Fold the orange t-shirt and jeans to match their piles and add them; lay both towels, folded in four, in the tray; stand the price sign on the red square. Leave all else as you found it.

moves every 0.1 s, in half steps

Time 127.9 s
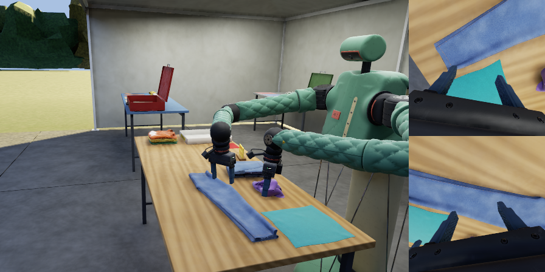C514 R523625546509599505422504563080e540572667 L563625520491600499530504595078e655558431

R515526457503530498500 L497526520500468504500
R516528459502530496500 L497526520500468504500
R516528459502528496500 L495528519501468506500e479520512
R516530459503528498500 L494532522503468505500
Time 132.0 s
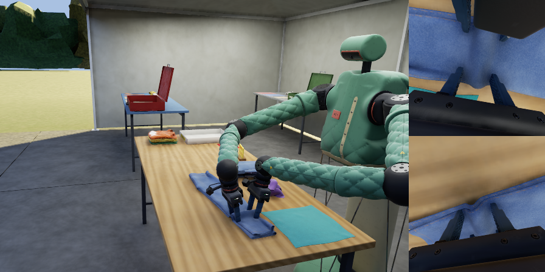C514 R535657527520598507469499595049e547591647 L554657533480598493470501595049e642578441

R500502512 L500502509
R500502512498500501494 L499502510501500502494
R500502512 L499502510
R499502510500500500494 L499502510500500500494
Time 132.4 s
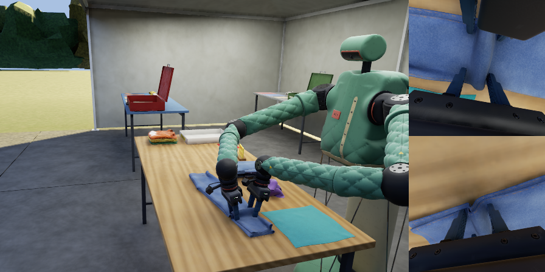C514 R535657529520598506469500595037e547591649 L554657535480598493470500595037e642578442

R499502510 L499502510
R499502510500502500493 L499502510502500499493
R500502512 L500502509
R499502510500500500494 L500502509500500500494
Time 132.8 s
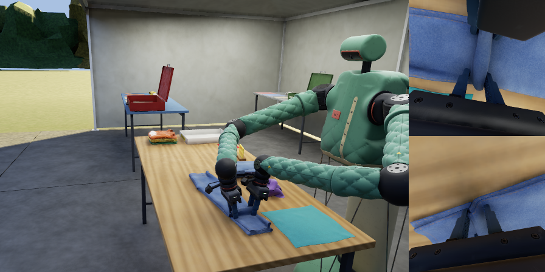C514 R534657530520598506470500595024e547591650 L553657536480598493470500595024e640578443

R499502510 L499502510
R499502510500500500494 L499502510500500500493
R500502512 L500502509
R499502510500500500494 L500502509500500500493
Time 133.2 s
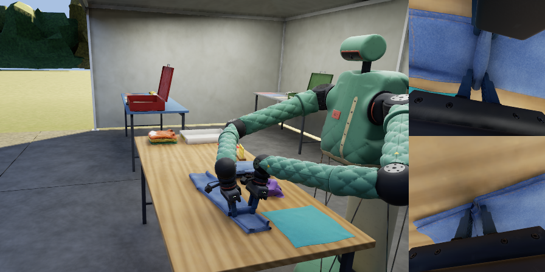C514 R534657531520598507470500595014e547591652 L553657538480598493470501595015e639579444

R499502510 L500502509
R500502512500500500493 L499502510500500500493e490502506
R498502513500500500493 L500502512500500500493e490502506
R498504513500500500495 L500502512502500499495e491506508
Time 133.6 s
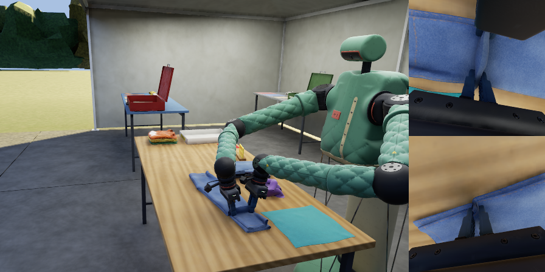C514 R534657533520598506470500595009e546591653 L552657539480598493470501595009e637578445

R499504510500500500495 L500502509502500499495
R499502507501500502495
hold
hold
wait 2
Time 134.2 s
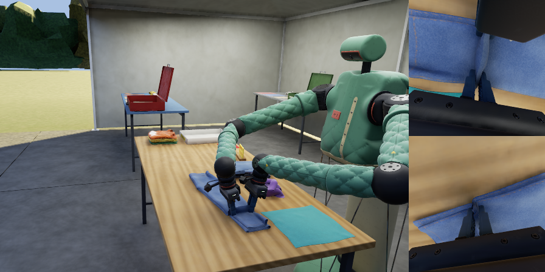C514 R534657533520598506469500595009e546591654 L552657540480598493469500595008e637578445

R500492504 L502492503
R500480504 L502478503
R498464505 L500462504
R499450507 L501450506
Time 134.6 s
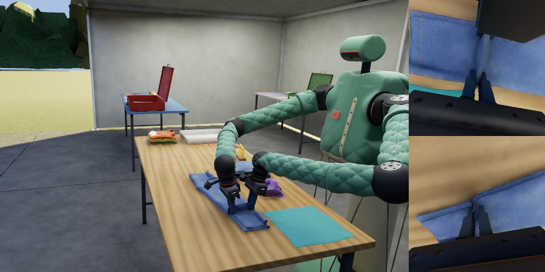C514 R533654534520598507470500595009e545590655 L552653540480598494470500595008e637577444

R499444507 L502446508
R498444508 L501446511e488476502
R497448511 L497446511
R495448512 L495448512
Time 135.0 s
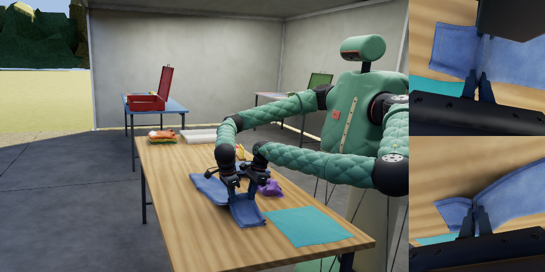C514 R533642535520598507469500595009e544584657 L552642542480598494470500595008e635571444

R493446513 L496448514
R494448515 L494448515
R493450516 L494450517
R491450517 L492450518
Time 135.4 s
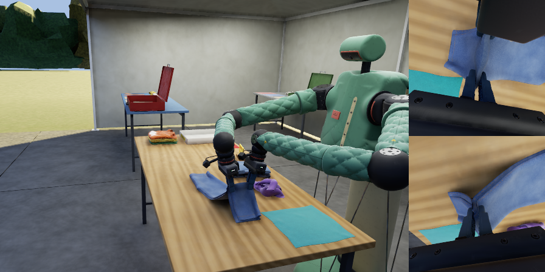C514 R531632538520598506470500595009e542579659 L550631544480598494470500595008e633567445

R490448519 L490448519e476476514
R488450520 L491452521
R488454520 L491454521
R491462517 L492462518
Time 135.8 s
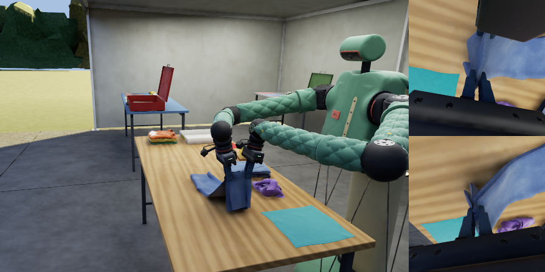C514 R529621542520598506470500595009e540574663 L547621548480598494470500595008e628562448

R493470513 L493470513
R494478510 L496478509
R497488506 L499488507
R500494504
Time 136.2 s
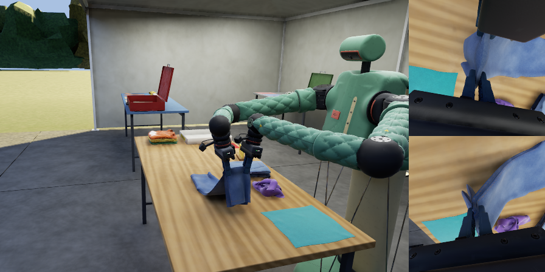C514 R527617544520598507470500595009e540571664 L546617550481598494470500595008e626560449

hold
R501496502
hold
hold
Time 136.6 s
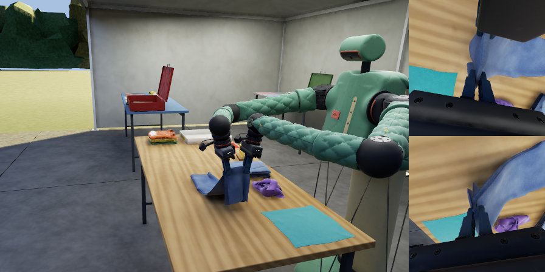C514 R527617544520598507470500595009e540571664 L546617550480598494470500595008e626560449

hold
hold
hold
hold
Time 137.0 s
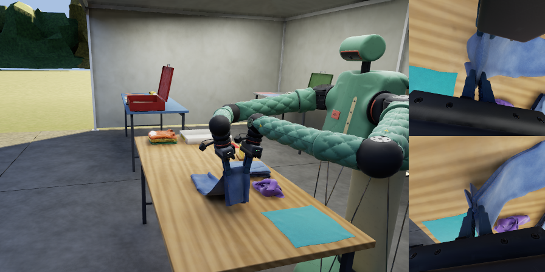C514 R527617544520598507470500595009e540571664 L546617550480598494470500595008e626560449

hold
hold
hold
hold
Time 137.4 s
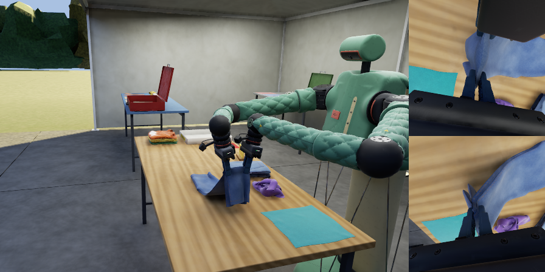C514 R527617544520598507470500595009e540571664 L546617550480598494470500595008e626560449

hold
hold
hold
hold
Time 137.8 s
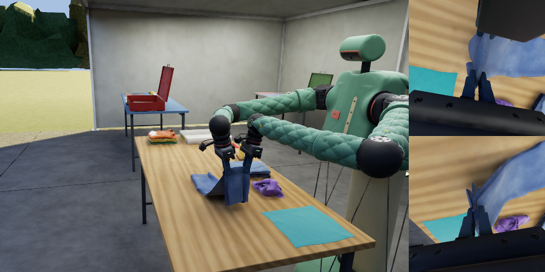C514 R527617544520598507470500595009e540571664 L546617550480598494470500595008e626560449

hold
hold
hold
hold
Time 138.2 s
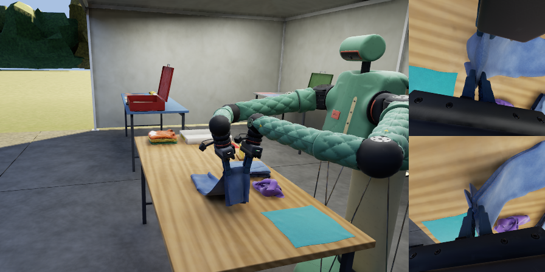C514 R527617544520598507470500595009e540571664 L546617550480598494470500595008e626560449

hold
hold
hold
hold
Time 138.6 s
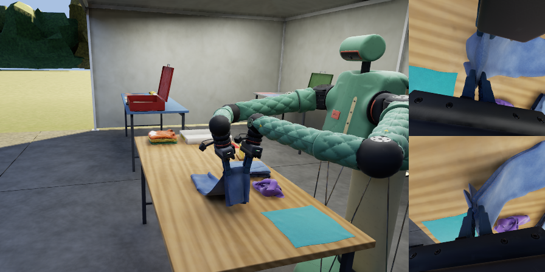C514 R527617544520598507470500595009e540571664 L546617550480598494470500595008e626560449

hold
hold
hold
hold
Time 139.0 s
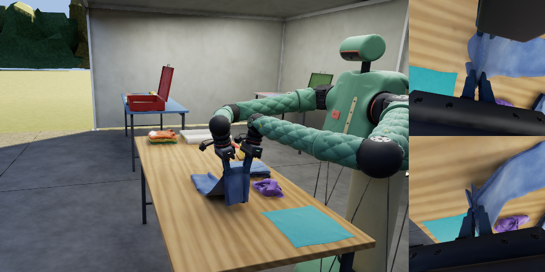C514 R527617544520598507470500595009e540571664 L546617550480598494470500595008e626560449

hold
hold
hold
hold
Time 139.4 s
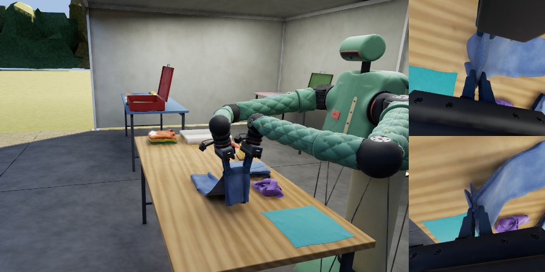C514 R527617544520598507470500595009e540571664 L546617550480598494470500595008e626560449

hold
hold
hold
hold
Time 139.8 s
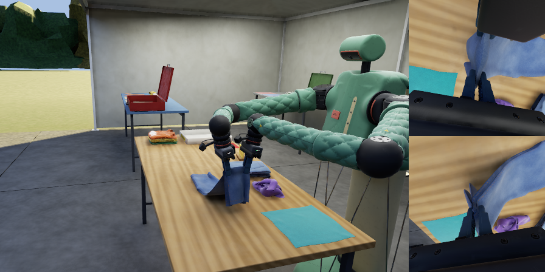C514 R527617544520598507470500595009e540571664 L546617550480598494470500595008e626560449

hold
hold
hold
hold
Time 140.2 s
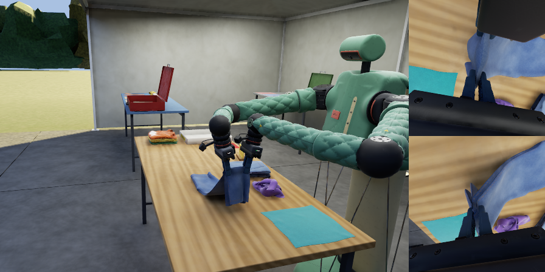C514 R527617544520598507470500595009e540571664 L546617550480598494470500595008e626560449

R499482507 L500482509
R496464514 L497466515
R493446520e493460504 L493446525
R492434523e492442509 L492434530
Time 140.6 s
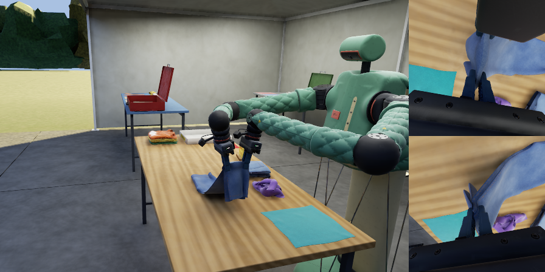C514 R526611546520598507470500595009e539567667 L545611553480598494470500595008e623558451

R490428524e493448504 L491428528
R489428525e495448507 L490430526
R488430523e496438509 L489430525
R485426522e498444508 L487430526
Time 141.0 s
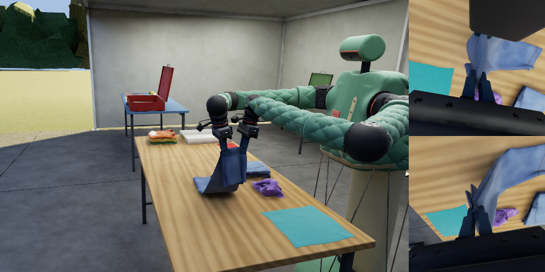C514 R524596551520598506469500595009e538553671 L542596558480598494470500595008e618550455

R486428524e498458505 L488430523
R486430524e499484498 L488432523e476470523
R485426522e502436503 L488430523e476468523
R485430522e503424505 L488430520e477470524
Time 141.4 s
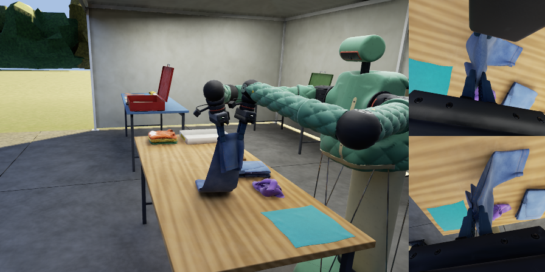C514 R520582555520598507469500595009e538542674 L538582562481598494469500595008e613542459

R483426523e505440504 L488428519e477472524
R483430523500502500500e506440503 L488430516498502501500e481472522
R483424523500508500500e508442502 L486428515498508501500e481472520
R483418523500514500500e507458501 L487424517500514500500e483472519
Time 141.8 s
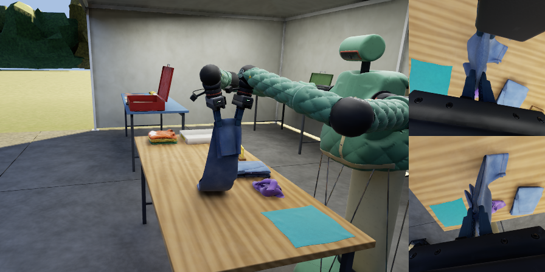C514 R516566560520598506472500596009e539526678 L535566566480598494472501596008e610534463

R481418522500516500500e508458498 L485420513500516500500e484470521
R480420521500516500500e512440498 L482420513501516502500e485472522
R479424519500516500500e512446498 L481426511501516502500
R477436520500516500500e508466493 L481438506500516500500
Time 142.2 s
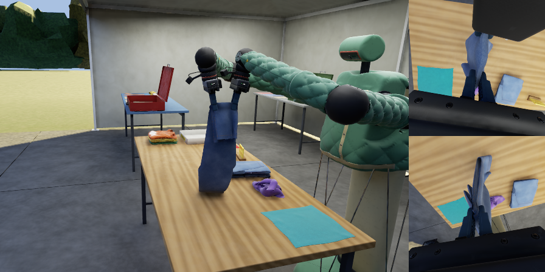C514 R511550564521598503484500599009e542514681 L531550568479598497484500599008e608526467

R478456517500518500500e502488492 L480458502498518501500
R475470516498522501500 L478472498497522502500
R474480515497526499500 L475480496497524502500
R471482514496528500500 L472482495497528502500
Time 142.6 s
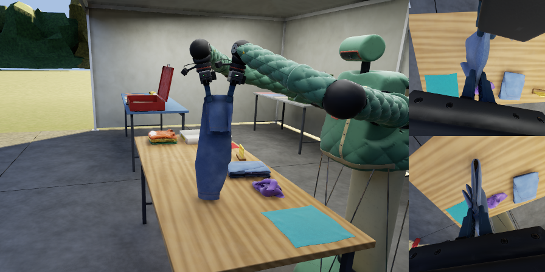C514 R505543568521598499500501600009e543510684 L525543568479598498500502600008e606523470

R472484511497528502500 L471484493497528502500
R474484510497526502500 L472486491497526502500
R485486506497516502500 L484490493497516502500
R497492502
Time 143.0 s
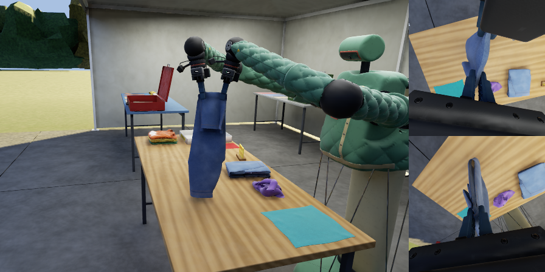C514 R499541570519598492517505598009e543510687 L519541567478597500517504598008e605523471

hold
hold
L502496499
R494494501500508500500 L492494498500508500500
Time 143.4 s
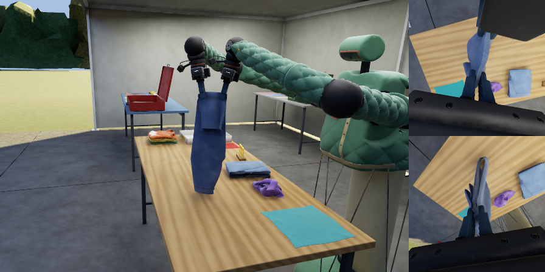C514 R499541570519598492517505598009e543510687 L519541567477597499517505598008e605523471

R480490505498520501500 L477492492497518499500
R470488508497526502500 L465490490496526500500
R466488510494528501500 L460490490495528503500
R465488508494530501500 L459490489495528503500
